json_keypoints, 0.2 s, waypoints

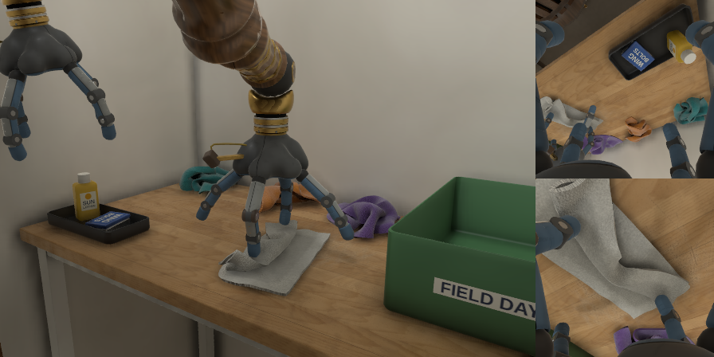R 480 -86 46, 0 1 -100, 98 19 1, 139, tips 0 -79 179, 140 0 161, 0 79 179, -140 0 161. L 317 251 226, 21 -1 -98, -17 99 -4, 180, tips 0 100 179, 99 0 179, 0 -99 179, -100 0 179. Base. Camera -181 -481 339, 83 50 -25, 52 -86 0
{"right": {"points": [479.7, -86.9, 165.8, 402.0, -101.0, 45.3, 558.5, -71.3, 46.2], "thumb": [0.0, -79.4, 178.6], "index": [139.8, -0.1, 160.7], "middle": [0.1, 79.5, 179.0], "ring": [-140.0, 0.1, 160.5]}, "left": {"points": [292.3, 251.9, 343.5, 300.5, 349.5, 221.9, 333.6, 152.7, 230.3], "thumb": [0.0, 100.0, 179.1], "index": [99.3, 0.2, 178.8], "middle": [0.0, -99.4, 178.8], "ring": [-99.9, 0.1, 178.7]}, "base": [0.0, 0.0, 0.000]}

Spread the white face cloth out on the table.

{"right": {"points": [471.7, -93.4, 201.5, 394.2, -109.3, 81.0, 550.9, -77.8, 82.0], "thumb": [0.0, -79.4, 179.5], "index": [139.3, -0.1, 161.2], "middle": [0.0, 79.0, 179.1], "ring": [-140.1, 0.1, 160.6]}, "left": {"points": [292.1, 251.7, 343.2, 300.3, 349.4, 221.6, 333.4, 152.3, 230.0], "thumb": [0.0, 99.8, 179.1], "index": [99.7, 0.3, 178.7], "middle": [0.0, -99.6, 178.6], "ring": [-99.8, 0.2, 178.9]}, "base": [0.0, 0.2, 0.000]}
